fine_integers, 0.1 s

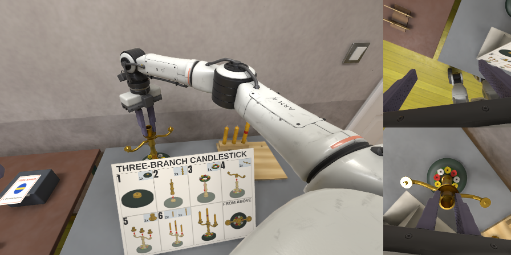R 627 -222 217, 0 0 -100, 14 -99 0, 28. L 470 170 384, 0 0 -100, 0 -100 0, 128. Base. Head -38 37. Camera 139 -53 598, 63 -49 -60, -61 -79 0
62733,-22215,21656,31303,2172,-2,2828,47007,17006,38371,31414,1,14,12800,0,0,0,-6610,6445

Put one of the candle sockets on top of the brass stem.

62729,-22220,21242,31303,2170,6,1831,47002,17010,38373,31413,1,14,12800,7,-4,0,-6584,6441
